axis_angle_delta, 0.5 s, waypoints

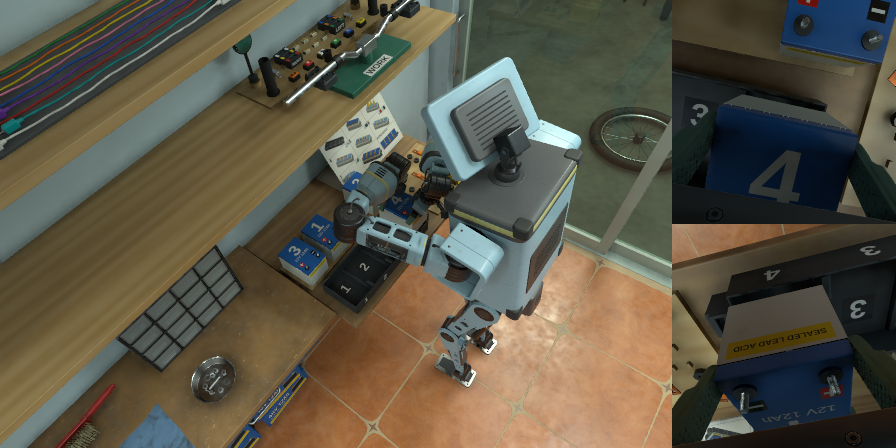R 282 39 159, 37 0 -93, -1 100 0, 99. L 403 39 156, 20 0 -98, 0 -100 0, 99. Base. Camera -287 895 1474, 47 -39 -79, -76 -64 -14

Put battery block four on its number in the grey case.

right position: -0.1 -0.1 -3.8; rotation: 0.03 -0.99 -0.11 0.5; gripper: 8.9
left position: -0.2 -0.1 -3.7; rotation: -0.02 -0.83 -0.55 0.4; gripper: 8.9
base: 0.0 0.0 0.0
